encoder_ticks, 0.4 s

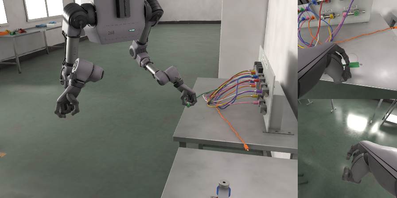R joints -23 5 136 -26 -110 138, 267 -392 217, 53 -9 -84, -64 -69 -33, 12, tips 15 28 108, 23 65 109, 5 43 74, -11 40 66, -27 38 60. L joints -45 5 116 -25 -44 93, 230 331 66, 31 -28 -91, -42 -90 14, 0, tips 15 -35 108, 21 -53 110, 5 -43 65, -12 -41 57, -27 -38 53. Torso joints 643. Base. Camera 1391 -732 710, -78 52 -35, 57 82 -4
1792,2110,3592,1754,797,3620,12,15,28,108,23,65,109,5,43,74,-11,40,66,-27,38,60,1537,2105,3371,1763,1544,3102,0,15,-35,108,21,-53,110,5,-43,65,-12,-41,57,-27,-38,53,643,0,0,2048

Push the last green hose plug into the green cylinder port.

1792,2108,3592,1751,798,3618,12,15,28,108,23,65,109,5,43,74,-11,40,66,-27,38,60,1580,2311,3556,1997,1242,3353,0,17,-45,104,20,-42,104,5,-44,63,-12,-43,56,-27,-39,52,643,0,0,2048
